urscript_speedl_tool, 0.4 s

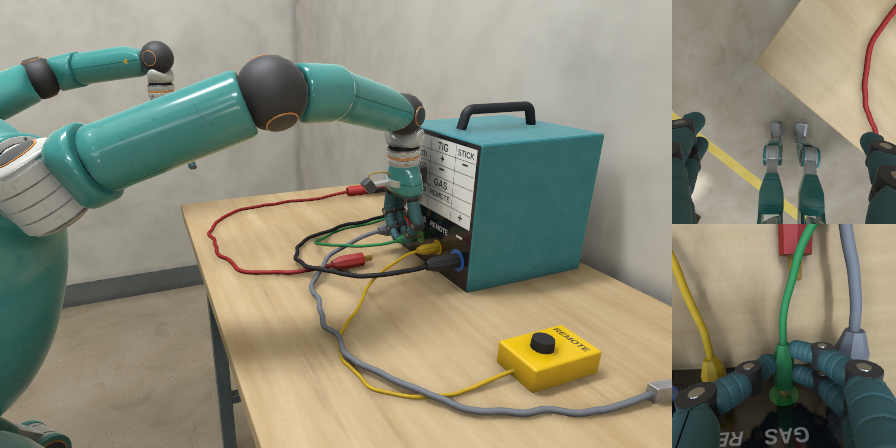R 132 353 871, 6 99 8, -40 -5 91, 8, tips 0 -13 143, 12 11 146, -12 12 146. L -404 270 1158, 0 100 0, 86 0 -52, 126, tips 0 75 145, 12 -74 147, -12 -74 147. Base. Camera 410, 0 35 94, 100 0 0

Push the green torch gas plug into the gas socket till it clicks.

speedl(in_tool([-0.022, -0.001, 0.004, 0.00, 0.00, 0.00]), a=5) # right
rq_move(255) # right
set_thumb([0.000, -0.002, 0.002]) # right
set_index([0.000, 0.000, 0.000]) # right
set_middle([0.000, -0.002, -0.003]) # right
speedl(in_tool([0.000, 0.000, 0.000, 0.00, 0.00, 0.00]), a=5) # left
rq_move(0) # left
set_thumb([0.000, 0.000, 0.000]) # left
set_index([0.000, 0.000, 0.000]) # left
set_middle([0.000, 0.000, 0.000]) # left
set_base([0.000, 0.000, 0.000])
